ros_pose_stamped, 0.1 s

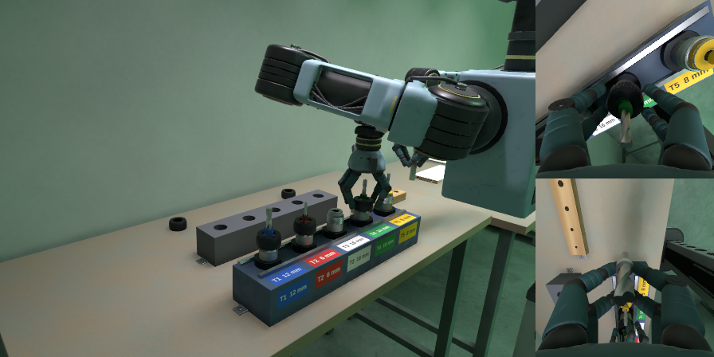R 332 -177 204, 0 0 -100, -100 1 0, 17, tips 19 -16 131, 19 17 131, -19 5 127, -19 -6 127. L 333 39 141, 0 0 -100, -58 -82 0, 48, tips 19 32 131, 19 -32 131, -19 -32 131, -19 32 131. Base. Camera -190 835 490, 70 -64 -31, -67 -74 2
right_pose: {position: {x: 0.3321, y: -0.1772, z: 0.2044}, orientation: {x: -0.703, y: 0.711, z: 0.001, w: 0.001}}
right_gripper: {position: 0.0167}
right_thumb: {thumb_x: 0.0185, thumb_y: -0.0163, thumb_z: 0.1308}
right_index: {index_x: 0.0186, index_y: 0.0165, index_z: 0.1309}
right_middle: {middle_x: -0.0186, middle_y: 0.0053, middle_z: 0.1272}
right_ring: {ring_x: -0.0186, ring_y: -0.0057, ring_z: 0.1271}
left_pose: {position: {x: 0.3329, y: 0.0388, z: 0.1406}, orientation: {x: 0.953, y: -0.304, z: -0.002, w: 0.000}}
left_gripper: {position: 0.0485}
left_thumb: {thumb_x: 0.0187, thumb_y: 0.0323, thumb_z: 0.1313}
left_index: {index_x: 0.0186, index_y: -0.0324, index_z: 0.1315}
left_middle: {middle_x: -0.0186, middle_y: -0.0323, middle_z: 0.1312}
left_ring: {ring_x: -0.0186, ring_y: 0.0321, ring_z: 0.1312}
base: {forward: 0.0000, left: 0.0000, turn_left: 0.000}

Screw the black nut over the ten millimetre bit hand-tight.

right_pose: {position: {x: 0.3321, y: -0.1770, z: 0.2060}, orientation: {x: -0.703, y: 0.711, z: 0.000, w: 0.001}}
right_gripper: {position: 0.0021}
right_thumb: {thumb_x: 0.0185, thumb_y: -0.0018, thumb_z: 0.1254}
right_index: {index_x: 0.0206, index_y: -0.0085, index_z: 0.1189}
right_middle: {middle_x: -0.0186, middle_y: -0.0071, middle_z: 0.1203}
right_ring: {ring_x: -0.0186, ring_y: 0.0068, ring_z: 0.1202}
left_pose: {position: {x: 0.3330, y: 0.0380, z: 0.1584}, orientation: {x: 0.991, y: -0.135, z: -0.003, w: 0.001}}
left_thumb: {thumb_x: 0.0188, thumb_y: 0.0325, thumb_z: 0.1311}
left_index: {index_x: 0.0186, index_y: -0.0323, index_z: 0.1316}
left_middle: {middle_x: -0.0186, middle_y: -0.0327, middle_z: 0.1314}
left_ring: {ring_x: -0.0186, ring_y: 0.0321, ring_z: 0.1308}
